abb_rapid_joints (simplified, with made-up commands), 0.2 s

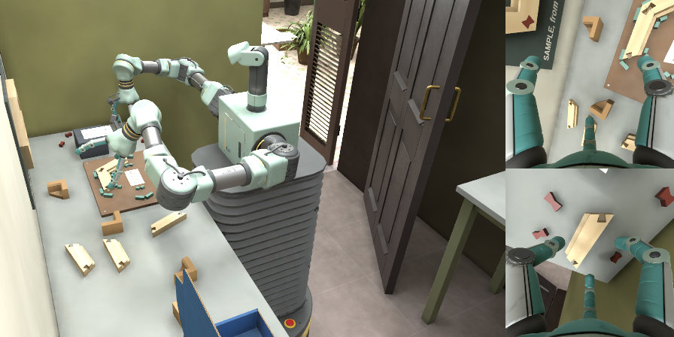R joints 125 93 -110 105 -135 131 -123, 329 -555 68, 0 0 -100, -3 -100 0, 83, tips 0 -49 146, 43 25 146, -43 25 147. L joints 95 15 -71 109 -149 109 -82, 528 -63 189, 55 -32 -77, -69 -69 -21, 142, tips 0 82 147, 71 -41 147, -71 -41 147. Torso joints 265. Base. Camera 703 1248 1013, -40 -74 -55, -89 45 5
T_ROB_R: MoveAbsJ [124.7,92.6,-110.3,104.7,-135.4,130.9,-123.4], v10, fine, tool0;
T_ROB_R: g_MoveTo 82.8;
T_ROB_R: Set_thumb [0.0,-49.3,146.4];
T_ROB_R: Set_index [42.8,24.9,146.3];
T_ROB_R: Set_middle [-42.6,24.8,146.8];
T_ROB_L: MoveAbsJ [95.4,14.6,-70.9,109.2,-149.0,108.8,-82.1], v10, fine, tool0;
T_ROB_L: g_MoveTo 142.1;
T_ROB_L: Set_thumb [0.0,82.0,146.6];
T_ROB_L: Set_index [71.1,-41.0,146.5];
T_ROB_L: Set_middle [-71.1,-41.0,146.5];
Set_torso [265.2];
Set_base [0.0,0.0,0.0];

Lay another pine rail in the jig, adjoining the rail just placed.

T_ROB_R: MoveAbsJ [122.9,93.5,-111.8,105.2,-133.3,125.7,-120.2], v100, fine, tool0;
T_ROB_R: Set_thumb [0.0,-49.5,146.4];
T_ROB_R: Set_index [43.0,24.9,146.5];
T_ROB_R: Set_middle [-43.2,24.7,146.7];
